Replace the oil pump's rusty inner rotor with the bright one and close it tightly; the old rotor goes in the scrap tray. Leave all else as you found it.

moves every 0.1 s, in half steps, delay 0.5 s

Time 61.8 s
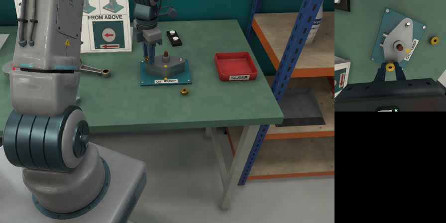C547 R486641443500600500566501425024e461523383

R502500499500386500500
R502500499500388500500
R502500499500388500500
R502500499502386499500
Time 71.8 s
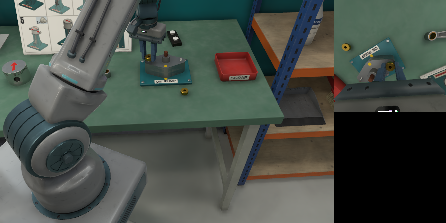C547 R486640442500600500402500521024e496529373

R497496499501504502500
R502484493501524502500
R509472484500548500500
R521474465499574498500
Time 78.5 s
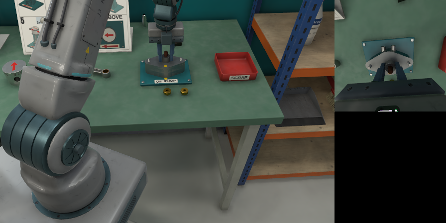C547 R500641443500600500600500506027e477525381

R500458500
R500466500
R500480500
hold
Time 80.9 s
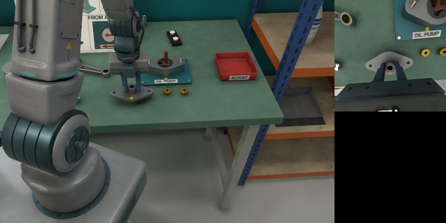C547 R474650409500600500600500506027e465513369

hold
R500500500500500500515
hold
hold
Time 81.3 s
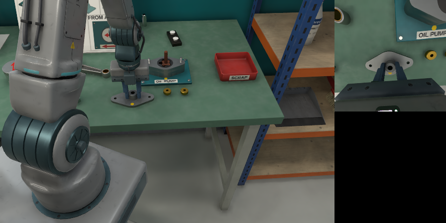C547 R474653409500600500600500506027e466515372

hold
R500496500
R500480500
R500458500
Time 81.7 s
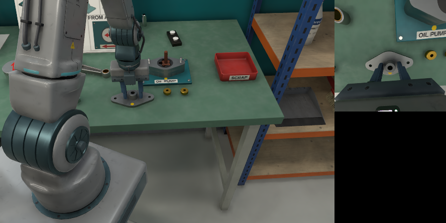C547 R474653409500600500600500506042e466515373

R502430499
R504410505
R516404520
R531414540
R549444565
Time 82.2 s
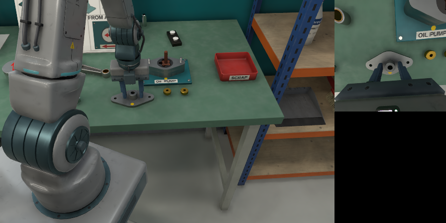C547 R474651409500600500600500506042e465513369

R561474582
R569496590
R571502589
R567504584
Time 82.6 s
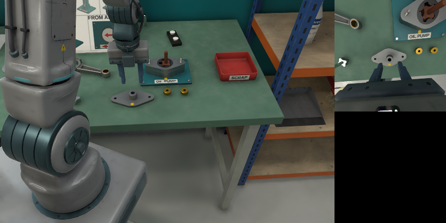C547 R475635410500600500600500506042e462507358

R560504578
R545510560
R531516540
R515514518
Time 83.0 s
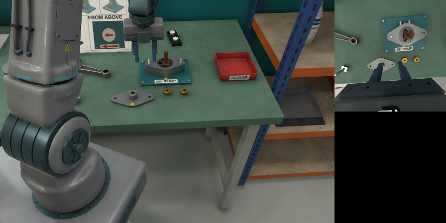C547 R488628428500600499600500506042e469513367

hold
hold
hold
hold
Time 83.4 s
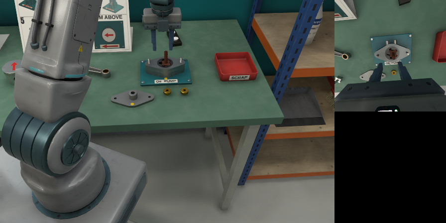C547 R499629442500600499600500506042e475520376

hold
R500512500500500500490
R500524500500500500488
R500530500
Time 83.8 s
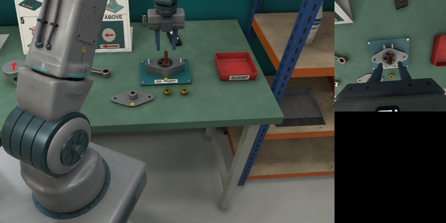C547 R500630443500600500600500506042e475521377

R500528500
R500526500
R500522500
R500514500
hold
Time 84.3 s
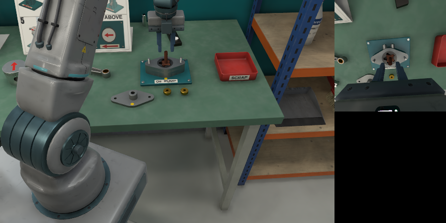C547 R500633443500600500600500506030e476522378

hold
R500500500500500500470
hold
hold
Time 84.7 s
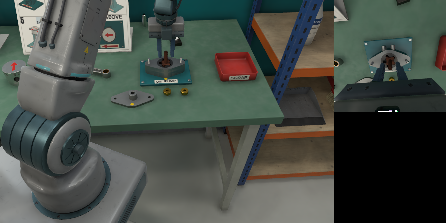C547 R500638443500600500600500506030e477524380

hold
hold
hold
hold
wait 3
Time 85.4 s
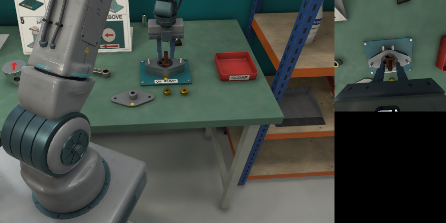C547 R500639443500600500600500506013e477524380

R500488500
R500476500
R500466500
R500464500
R501460502
R500462500
R500476500
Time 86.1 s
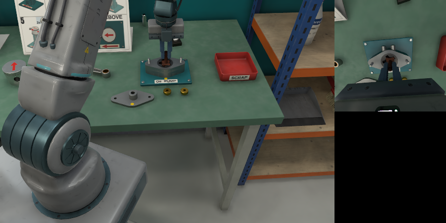C547 R500638443500600500600500506011e476523379

hold
R500500500
hold
R502496499
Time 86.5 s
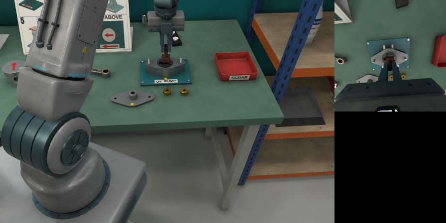C547 R500630443500600500600500506011e475521376

R513486500
R530478502
R563482503
R589492506
